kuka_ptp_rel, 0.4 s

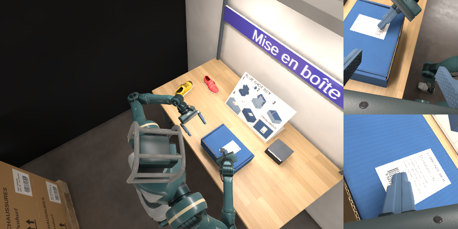R joints 25 30 -43 121 -144 66 -29, 447 -24 129, 50 57 -65, 86 -23 46, 0. L joints 26 72 -21 133 -70 60 -38, 348 155 263, 15 -78 -61, -99 -14 -6, 110. Torso joints 422. Base. Camera 27 -309 1352, 19 49 -85, 86 -50 -10

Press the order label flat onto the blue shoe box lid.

R: PTP_REL {A1 -0.89, A2 0.17, A3 -0.39, A4 -0.70, A5 -0.58, A6 -1.43, A7 -0.43}
R: GRIP(0.3)
L: PTP_REL {A1 0.12, A2 -0.07, A3 -0.05, A4 0.01, A5 -0.06, A6 0.07, A7 0.11}
